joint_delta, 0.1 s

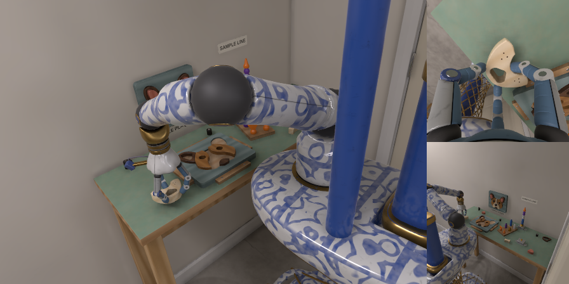R joints -92 61 -72 113 68 64 54, 382 274 50, 0 -1 -100, 42 -91 0, 48, tips 0 -31 146, 29 16 146, -27 15 146. Torso joints 579. Base. Camera -245 599 622, 66 -54 -52, -68 -72 -12

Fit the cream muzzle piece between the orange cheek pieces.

R506448483513445496348485t500506498i490494497m508496498
